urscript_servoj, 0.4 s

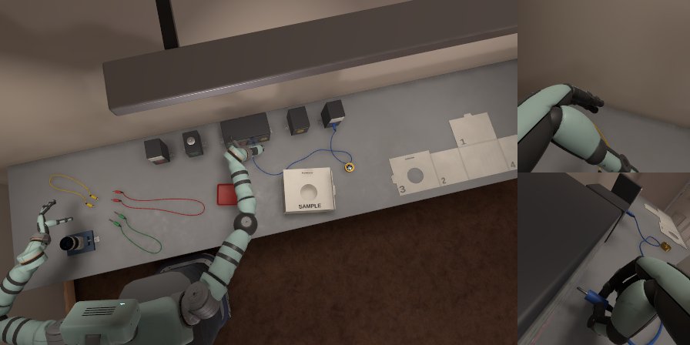R joints 65 59 -55 50 67 -88 136, 637 -555 37, 27 -2 -96, -6 -100 0, 2, tips 14 28 91, 16 46 93, 6 39 51. L joints 29 77 -12 131 61 -68 133, 524 253 215, 45 -64 -62, -82 -57 0, 81, tips 13 10 103, 18 -89 104, 3 -89 105. Torso joints 203. Base. Camera 247 -471 1510, 19 -5 -98, -23 -97 0
servoj([1.1392, 1.0270, -0.9536, 0.8663, 1.1654, -1.5418, 2.3773]) # right
rq_move(248) # right
set_thumb([0.014, 0.028, 0.091]) # right
set_index([0.016, 0.046, 0.093]) # right
set_middle([0.006, 0.039, 0.051]) # right
servoj([0.5076, 1.3357, -0.2021, 2.2868, 1.0687, -1.1918, 2.3145]) # left
rq_move(0) # left
set_thumb([0.013, 0.010, 0.103]) # left
set_index([0.018, -0.089, 0.104]) # left
set_middle([0.003, -0.089, 0.105]) # left
set_torso([0.203])
set_base([0.000, 0.000, 0.0000])

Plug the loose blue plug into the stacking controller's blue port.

servoj([1.1531, 1.0086, -0.9554, 0.8285, 1.1580, -1.5289, 2.3583]) # right
rq_move(255) # right
set_thumb([0.015, 0.041, 0.084]) # right
set_index([0.018, 0.032, 0.082]) # right
set_middle([0.006, 0.039, 0.052]) # right
